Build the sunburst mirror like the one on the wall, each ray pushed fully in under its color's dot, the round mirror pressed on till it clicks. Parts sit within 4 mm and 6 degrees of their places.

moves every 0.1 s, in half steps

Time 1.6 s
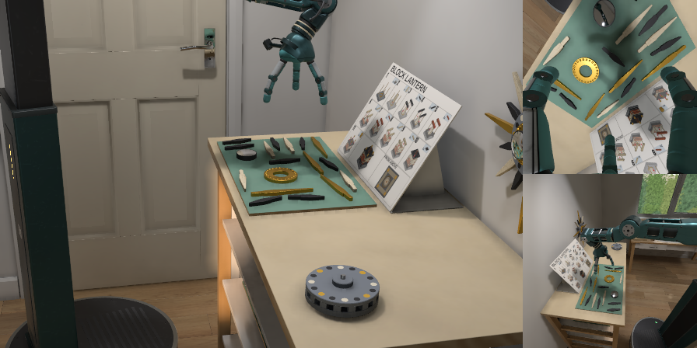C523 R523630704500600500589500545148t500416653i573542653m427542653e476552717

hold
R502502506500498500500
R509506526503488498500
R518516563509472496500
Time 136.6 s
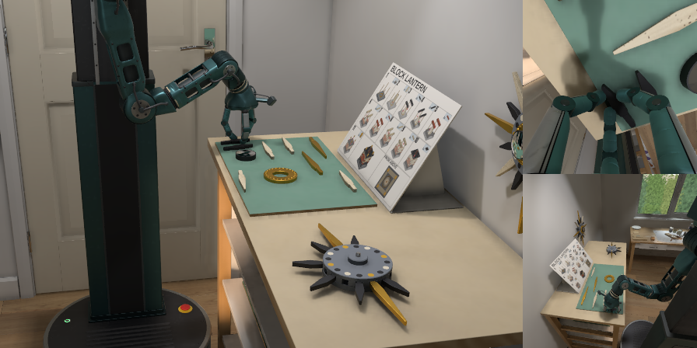C523 R486678752501600500433500426020t500485653i517510652m483510652e416644718

Rt500501499i495497498m505497498
hold
Rm504499499
Rm503499499
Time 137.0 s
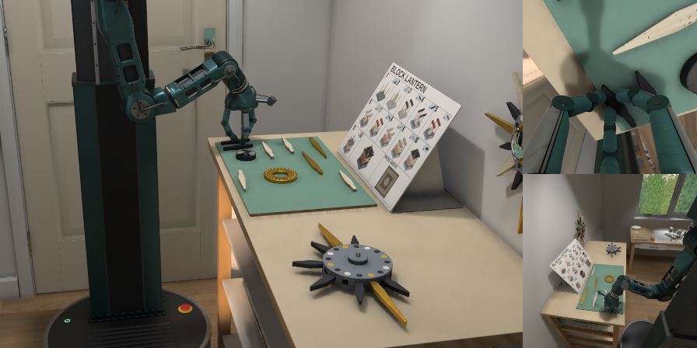C523 R486679752500600500433500426018t500485652i517510652m485509652e416644718

R498500501m503499499
R500488500i495498499m503499499
R504472499498498501500i495498499m503499499
R527458493498488504500m504499499
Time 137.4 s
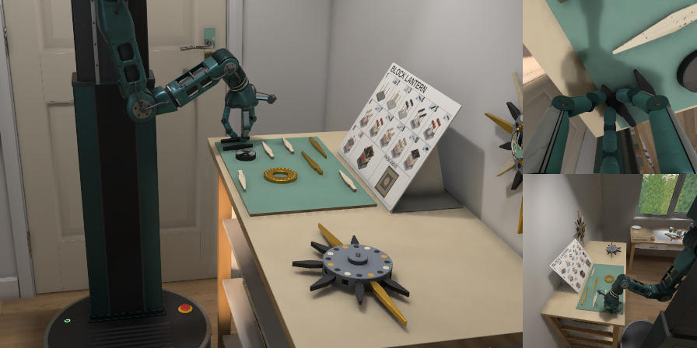C523 R486676752500600500433500426018t500485652i517510653m484509652e418644718

R553452484498478504500i495498498m504499499
R581448472498476504500i495498498m504500499
R597444460496478505500i495498498m504500499
R604442450498480504500i495498498m504500499
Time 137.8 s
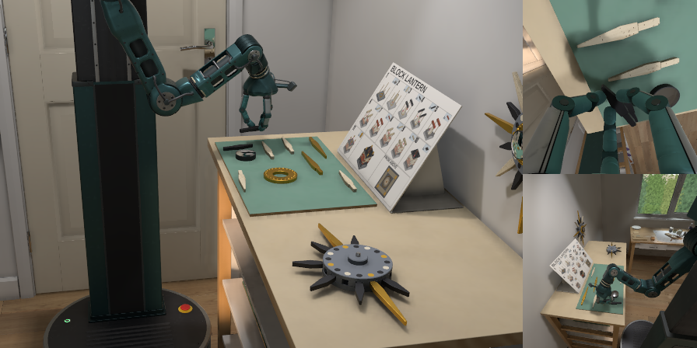C523 R502665746497600497446496416018t500485652i517510653m485509652e438638721

R602444444498484501500i495498498m504500499
R597444440500488500500i495498498m504500499
R593444438501492502500i495498498m504500499
R597442436502492499500i495498498m504500499
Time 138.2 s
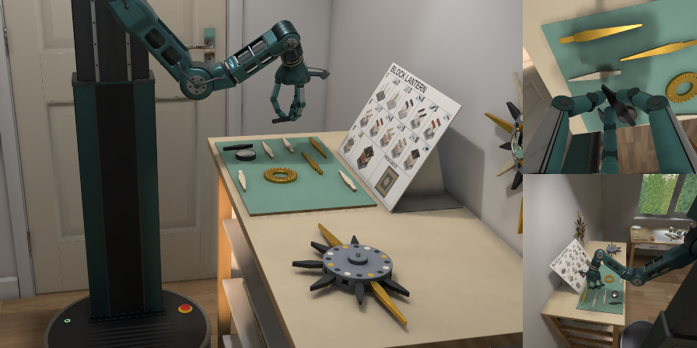C523 R524653734496600497455495411018t500485652i517510653m485509652e459624716

R592442436503494498500i495498498m504500499
R583444438502496496500i494498498m504500498
R572448443502498496500i494498498m504500498
R553460457504498495500t501500500i494498498m504500498
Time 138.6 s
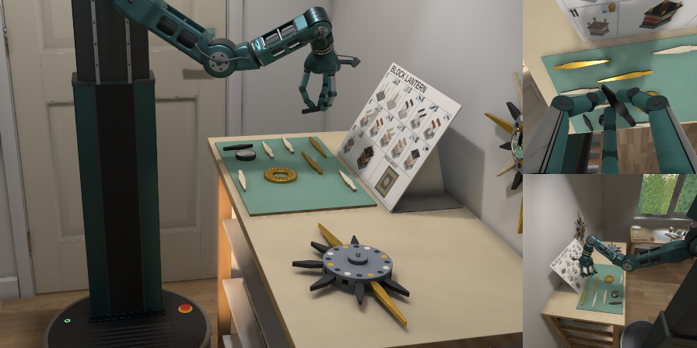C523 R542641720497600499458498409018t500485652i517510653m485509652e475606709

R535474473i494498498m504500499
R515488487500500497500i494498498m504500499
R505496497i494498498m504500499
Ri494498498m504500499
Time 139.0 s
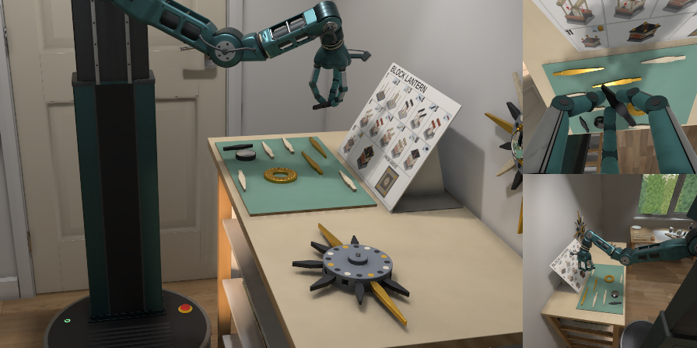C523 R547637716499600500458500409018t500484652i516509653m485509652e478601706

Ri494498498m504500499
Ri494498498m504500499
Ri495498498m504500499
Ri495498498m504500499 B502500500
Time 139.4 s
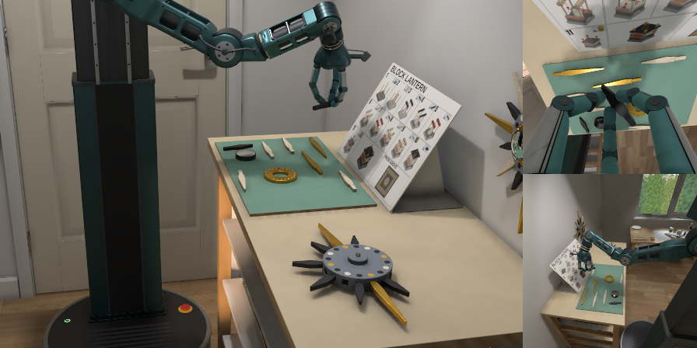C523 R547637716499600500458500409018t500484652i516509653m484509652e478601706

Ri495498497m504500498 B507500500
Ri494498497m504500498 B515500500
Ri495498498m504500499 B524500500
Ri495498498m504500499 B532500500
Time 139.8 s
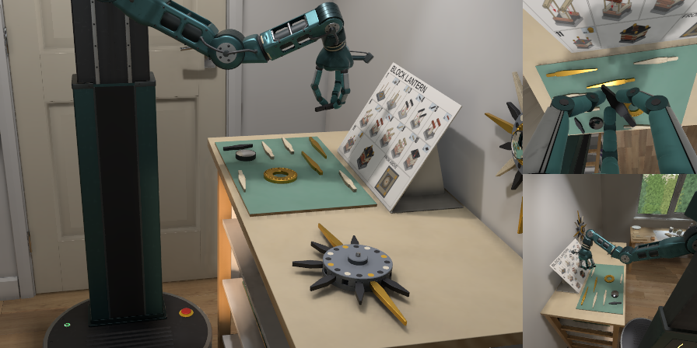C523 R548637710499600500458499409018t500484652i516509653m484509652e479601700

Ri495498498m504500499 B539500500
Ri494498498m504500499 B546500501
Ri494498498m504500499 B552500501
Ri494498498m504500499 B557500501
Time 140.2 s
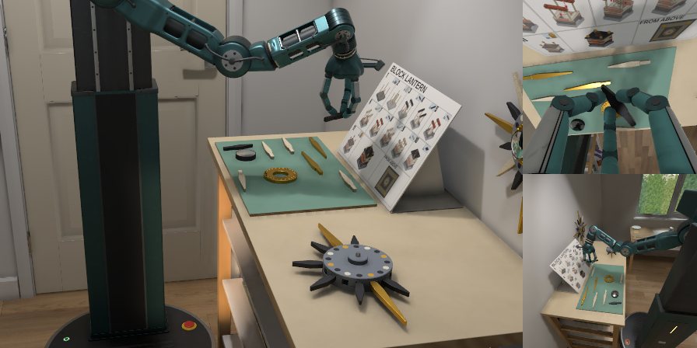C523 R553637689499600500459500409018t500484652i516509653m485509652e483601682

Ri494498498m504500499 B561500501
Ri495498498m504500499 B565500501
Ri495498498m504500499 B569500500
Ri495498498m504500499 B570500500
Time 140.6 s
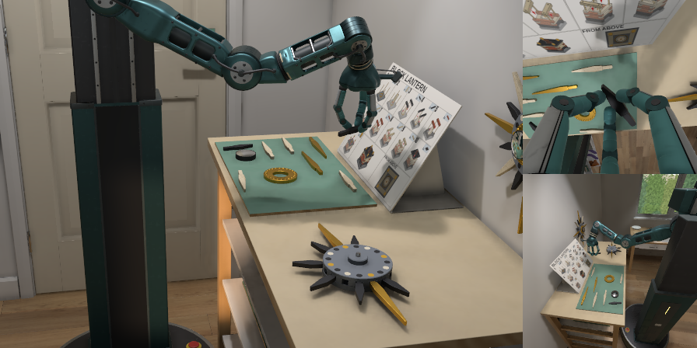C523 R559637661499600500459500409018t500484652i516509653m485509653e489601654

Ri494498498m504500498 B571500500
Ri494498498m504500498 B571500501
Ri494498498m504500498 B570500501
Ri494498498m504500499 B568500501
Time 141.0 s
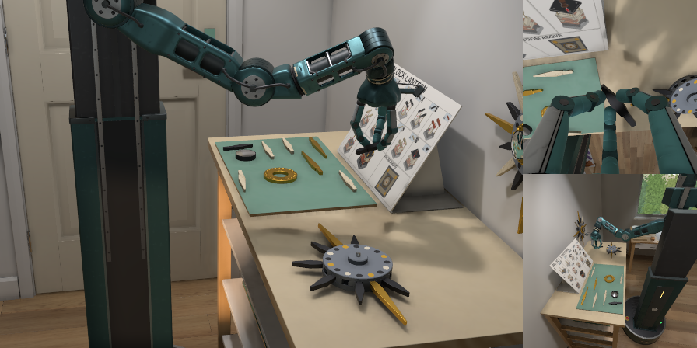C523 R566637631499600500459500409018t500484652i516509653m485509652e496601625

Ri495498498m504500499 B566500501
Ri495498498m504500499 B561500501
Ri495498498m504500499 B556500500
Ri495498498m504500499 B551500500
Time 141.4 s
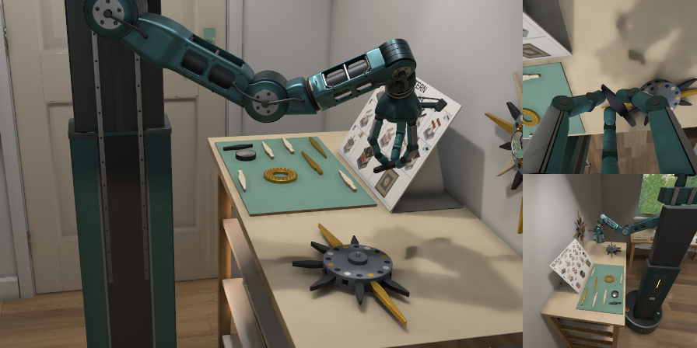C523 R572637606499600500459500409018t500484652i516509653m485509652e502601598

Ri495498498m504500499 B545500500
Ri495498498m504500499 B538500500
Ri495498498m504500499 B530500500
Ri495498497m504500498 B522500500
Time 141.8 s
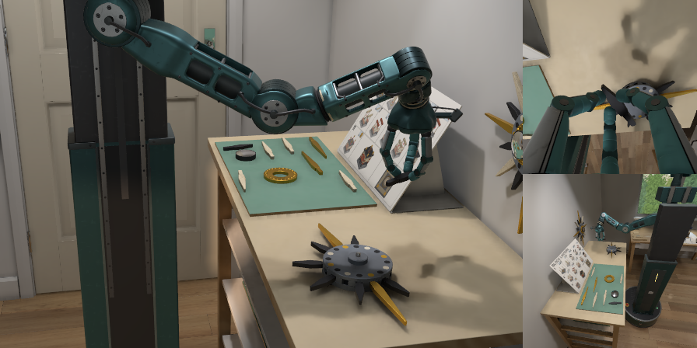C523 R575637591499600500459500409018t500484652i516509653m485509653e506601582

Ri495498497m504500498 B515500500
Ri495498498m504500499 B507500500
Ri495498498m504500499
Ri495498498m504500499
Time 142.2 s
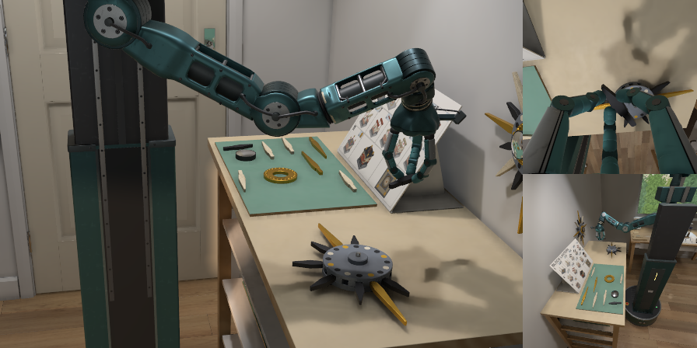C523 R576637589499600500459500409018t500484652i517510652m485509652e507601578

Ri494498498m504500499
Ri494498498m504500499
Ri494498498m504500499
Ri494498498m504500498
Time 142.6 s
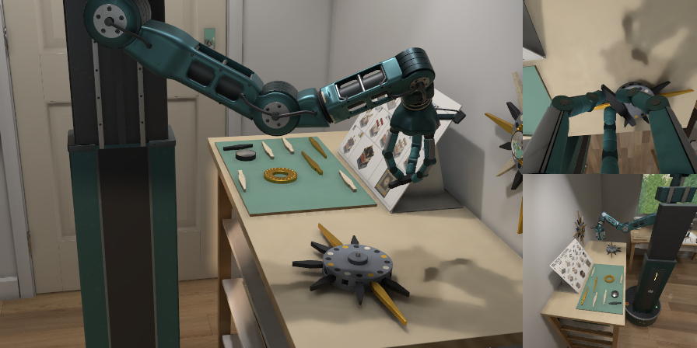C523 R576637589499600500459500409018t500484652i516510653m485509652e507601578

Ri495498498m504500498
Ri495498498m504500499
Ri494498498m504500499
Ri494498498m504500499
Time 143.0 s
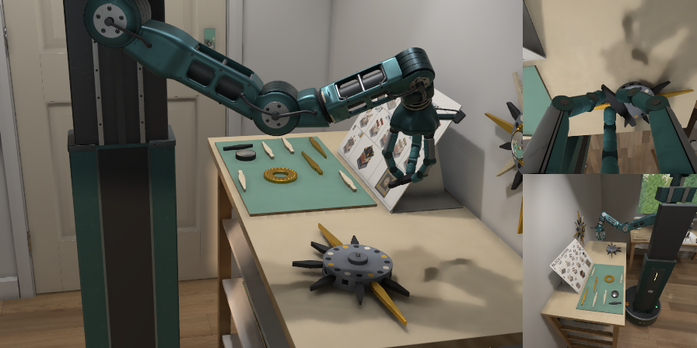C523 R576637589499600500459500409018t500484652i516510653m485509652e507601578

R500506500i494498498m504500499e500506500
R500520500i495498498m504500499e500520500
R500534500i495498498m504500499e500534500
R500546500i495498498m504500499e500544500
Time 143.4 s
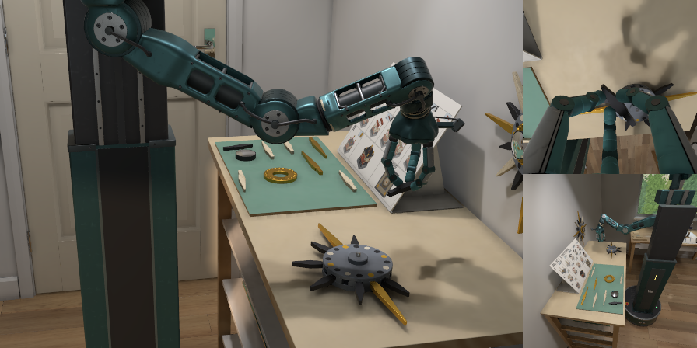C523 R576643589499600500459500409018t500484652i516510653m485509652e507605578

R500554500i495498498m504500499e497548500
R499550498i495498498m504500498e497546500
R499544498i494498498m504500498e500542500
R500538500i494498498m504500498e500540500
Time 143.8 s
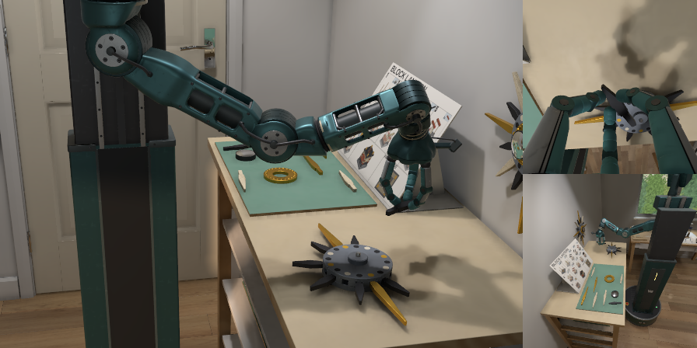C523 R576654589499600500459500409018t500484652i516510653m485509652e506615578

R500538500i495498498m504500499e500540500
R500538500i495498498m504500499e500540500
R500538500i495498498m504500499e500540500
R500532500i495498498m504500499e503538500
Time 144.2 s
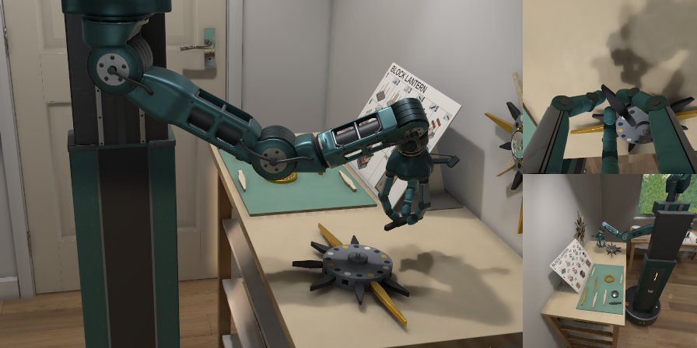C523 R576662589499600500459500409018t500484652i516510653m485509652e506624578

R500520500i495498498m504500499e503528500
Ri495498498m504500499
Ri495498498m504500499
Ri495498498m504500499
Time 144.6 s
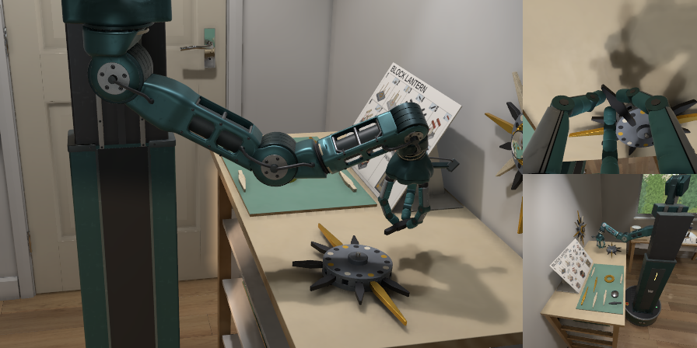C523 R576663589499600500459500409018t500484652i516510653m485509652e507627578

Ri495498498m504500499
Ri495498497m504500498
R498508501i495498497m504500498
R497522502497500500500i495498498m504500499
R498540504496500501500i495498498m504500499
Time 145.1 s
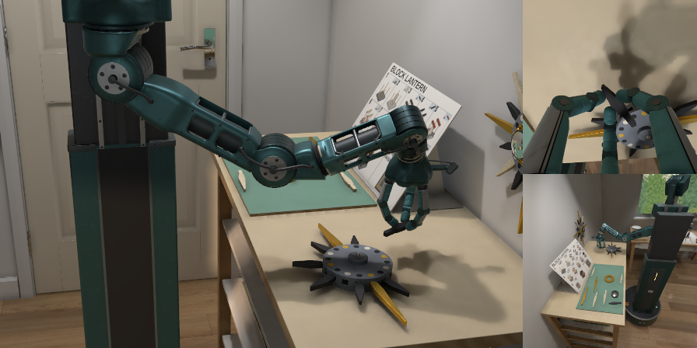C523 R576666589499600499459499409018t500484652i517510652m485509652e506628578

R500556503496500501500i495498498m504500499
R498556501i494498498m504500499
R497538500i494498498m504500499
R496518498i494498498m504500498
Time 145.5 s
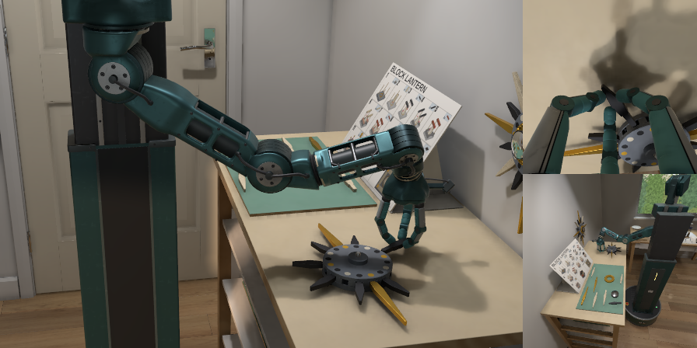C523 R575676589499600497459497409018t500484652i516510652m485509652e504632579

R494508495i494498498m504500498
R491502491i494498498m504500498
R490498490i494498498m504500499
R485500486i495498498m504500499
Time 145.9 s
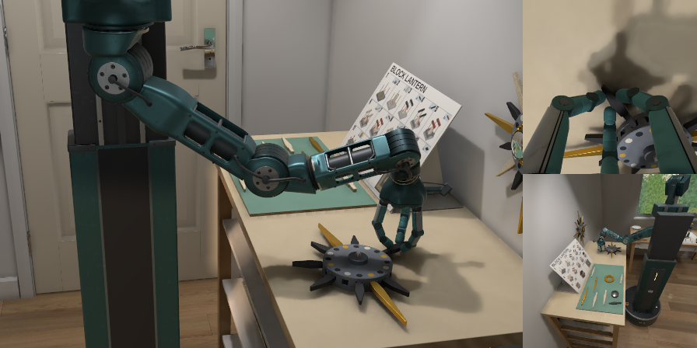C523 R574677588499600497459497409018t500484652i516510653m485509652e503634579

R477500482i495498498m504500499
R475500479i495498498m504500499
R477500482i495498498m504500499
R485500486i494498498m504500499
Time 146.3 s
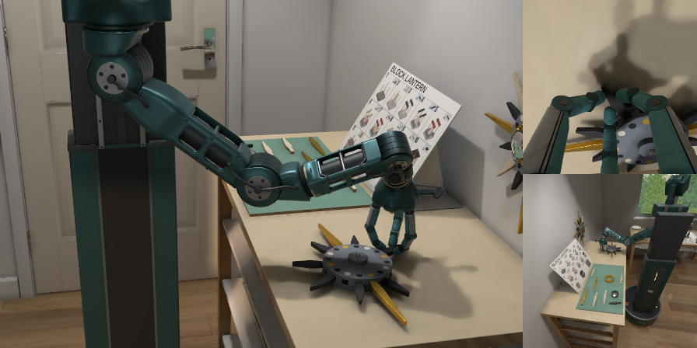C523 R569677584500600497459497409018t500484652i516510653m485509652e499638577

R493500493i494498498m504500499
Ri495498498m503500499
Ri494498498m503500499
Rm503500499
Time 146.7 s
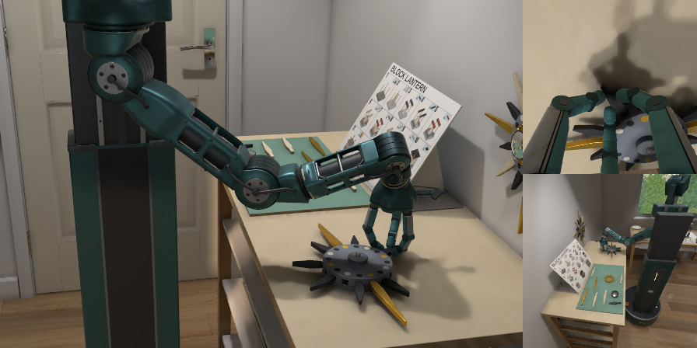C523 R568677583499600497459497409018t500484652i517510653m485509652e499639576

Ri497499499m501500500
R500498500i499500500
R500490500t500499500i501500500m499501500
R499476498t500498500i501501500m498501500
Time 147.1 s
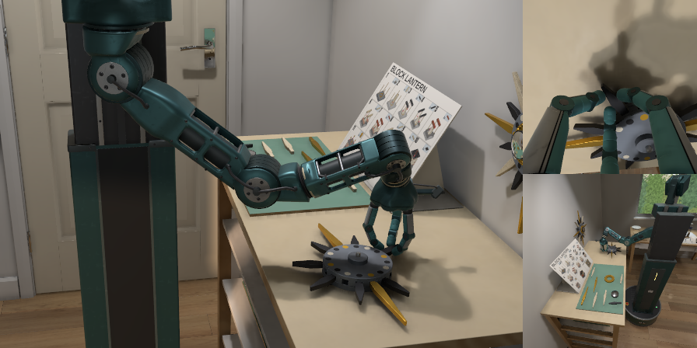C523 R568676583499600497459497409020t500484652i518510653m485509652e499638576

R500466510498502501500t500499500i500500499m500500499
R504462529500504503500t500496500i503501500m497502500
R509464560501504504500t500495500m497502500
R513470594501504504500i502501500
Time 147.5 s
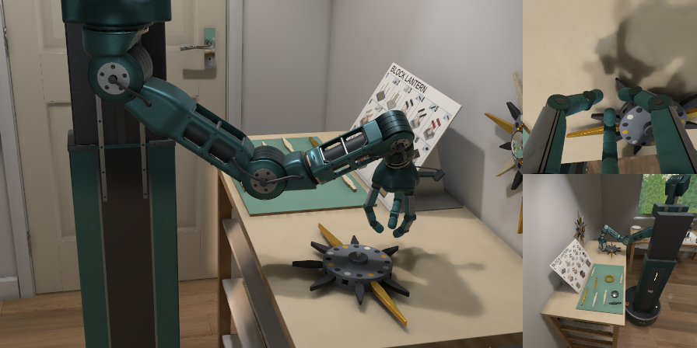C523 R569668592497600497457496410026t500479652i520511653m482510652e502635579

R513478618
R510484628502502499500t500499500m499501500
R508486625
R505488617502500496500
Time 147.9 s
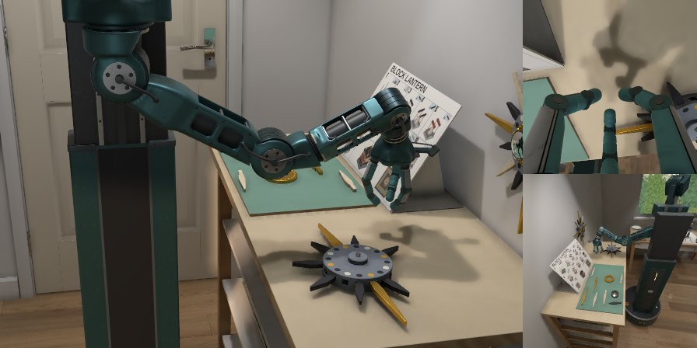C523 R572664619497600498456497410029t500478652i520511653m481511652e505630593

R504490595503500493500
R502494568504500495500
R501496536
R502498513
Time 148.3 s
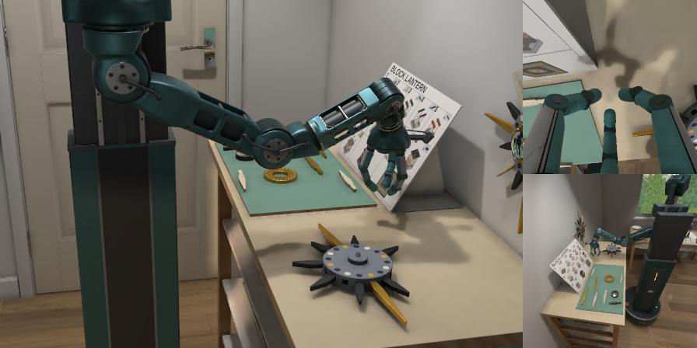C523 R572663632499600499456499410029t500478652i520511653m480511652e505628602

R501500502
hold
hold
B500500502
B500500509
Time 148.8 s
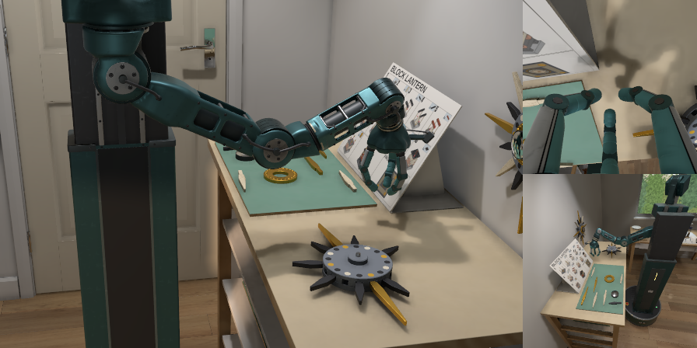C523 R573663632499600500456499410029t500478652i520511653m480511652e505628602

B500500519
B500500530
R500500503 B500500540
B500500549
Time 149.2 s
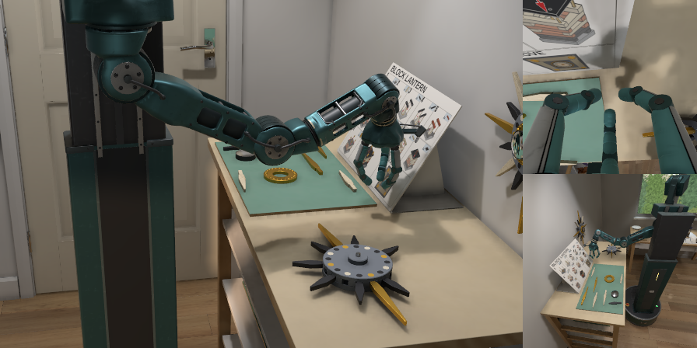C523 R570663643499600500463499407029t500478652i520512653m480511652e505628608

B500500556
R498500501 B500500563
B500500568
R498500501 B500500574
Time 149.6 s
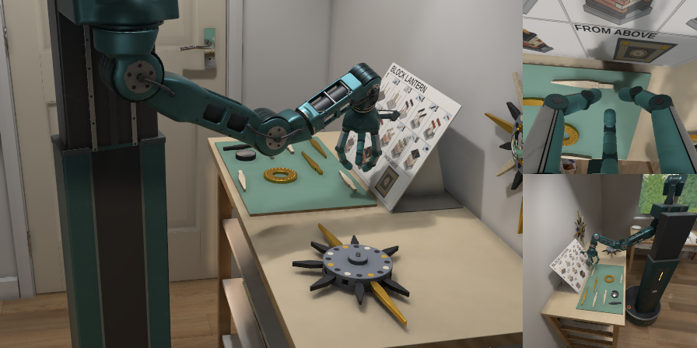C523 R560663669499600499481499402029t500478652i520512653m480511652e502628622

B500500578
B500500580
B500500581
B500500580
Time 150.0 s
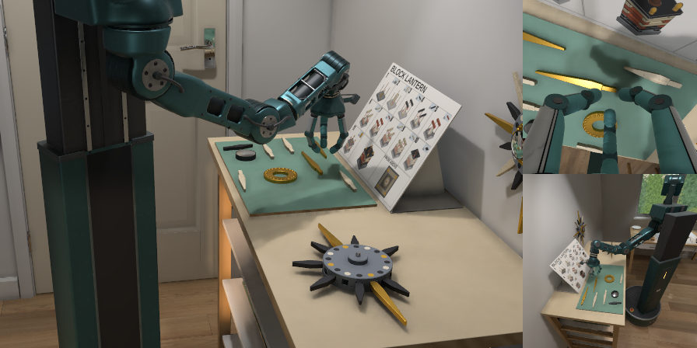C523 R540663699500600499505499400029t500478652i520511653m480511652e496628640

B500500579
B500500577
B500500573
B500500567
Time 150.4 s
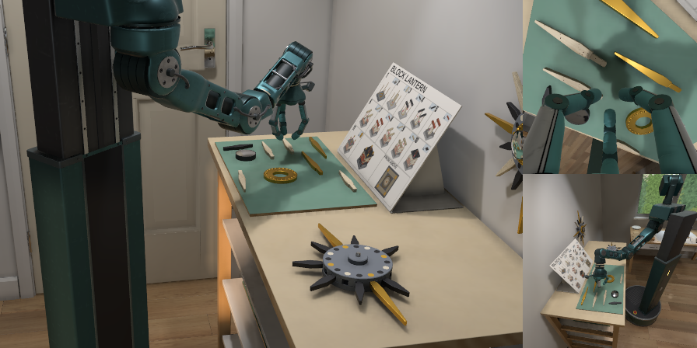C523 R515663723500600499528499404029t500478652i520511653m480511652e486628655

B500500561
B500500553
B500500545
R502498499 B500500536
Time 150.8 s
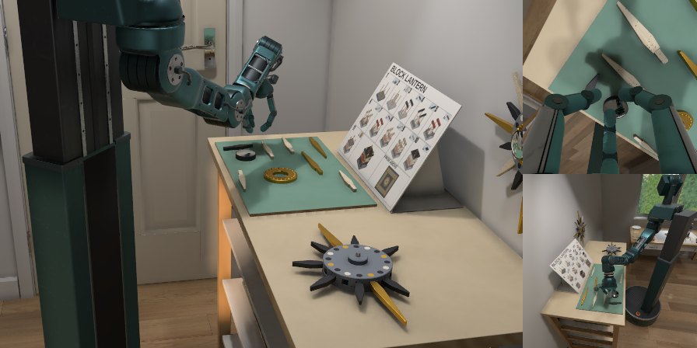C523 R495663735500600499543499410029t500478652i520511653m480511652e476628663

B500500527
R502500499 B500500516
R503500498
hold
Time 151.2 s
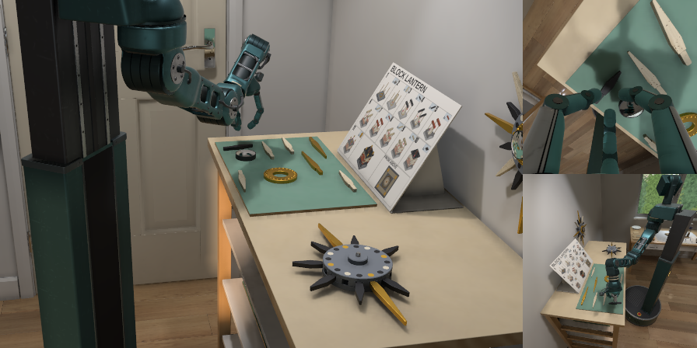C523 R488663739500600499548499412029t500478652i520511653m480511652e473628666

hold
hold
hold
R502516499
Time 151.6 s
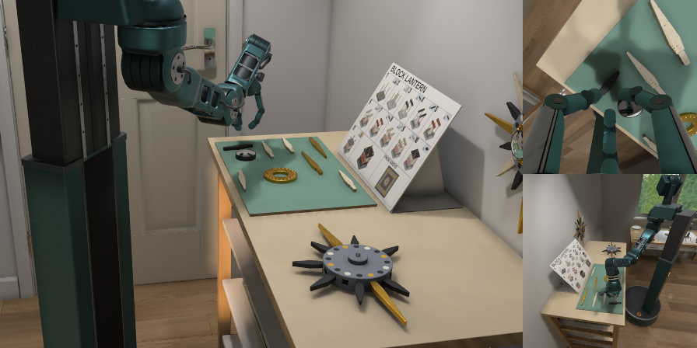C523 R488663739500600499548499412029t500478652i520511653m480511652e473628666

R505536497
R509558496500502500500
R509568496
R505556497502502499500
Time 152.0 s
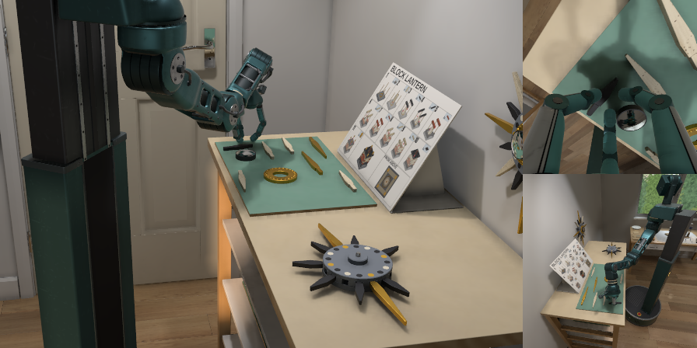C523 R490674738500600499547499412029t500478652i520511653m480511652e473632663

R502534499
R500514500
hold
hold
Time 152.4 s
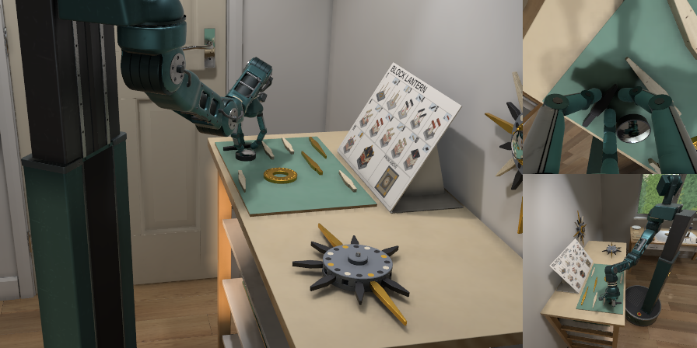C523 R490679738501600500547500411028t500478652i519511652m480511652e473633662

Rt500502500i498499500m502499500
Rt500504500i496498500m504498500
hold
Rt500504500i496498500m504498500
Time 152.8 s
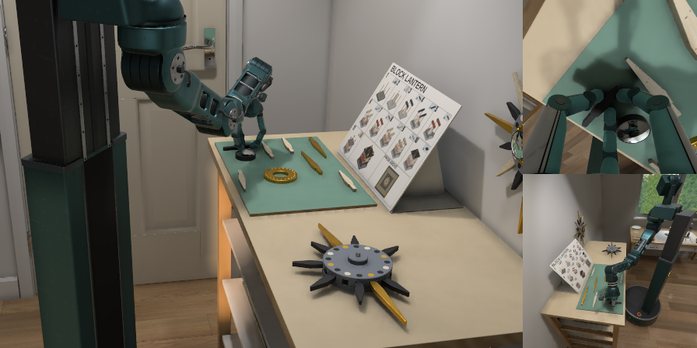C523 R490678738501600500547500411022t500481652i517510652m483510652e473633662

Rt500499500i496498500m501499500
Rt500499500i496497500m499500500
Rt500502499i498499499m503499499
Rt500505499m504498499
